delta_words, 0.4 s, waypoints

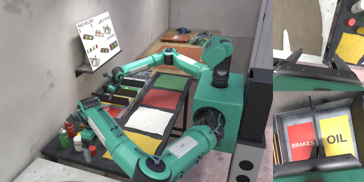R -208 850 1500, -33 94 12, 36 1 93, 4. L -192 694 796, 0 100 0, 36 0 93, 110. Base. Camera 922, -1 47 88, 100 3 0

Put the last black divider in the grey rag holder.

R left 1 down 16 close 2 L right 0 tipaway 0 B500500500
